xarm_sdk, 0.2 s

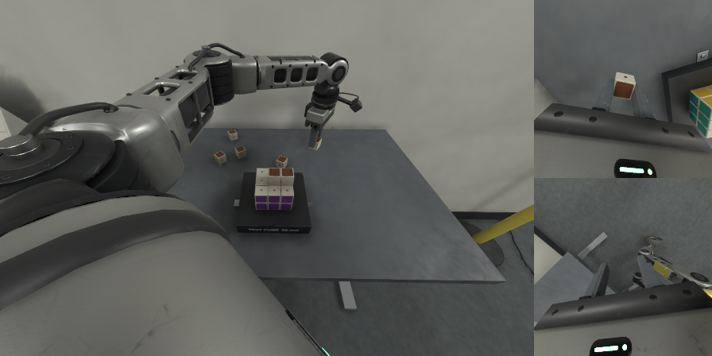R 339 -325 1011, 0 0 -100, -94 -34 0, 51. L 553 299 900, 1 0 -100, -98 -21 -1, 30. Base. Head 46 47. Camera 96 57 1247, 48 49 -73, 72 -70 0
right.set_servo_cartesian([339.4, -325.1, 1010.9, -180.0, -0.2, -69.9])
right.set_gripper_position(390)
left.set_servo_cartesian([552.5, 298.7, 900.4, -179.5, 0.0, -77.9])
left.set_gripper_position(234)
base.move(0.0, 0.0, 0.0)
head.move(45.7, 47.0)

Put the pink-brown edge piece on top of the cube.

right.set_servo_cartesian([339.3, -324.9, 1011.1, -180.0, -0.2, -69.9])
left.set_servo_cartesian([511.7, 298.4, 939.8, -180.1, 0.0, -71.6])
left.set_gripper_position(157)
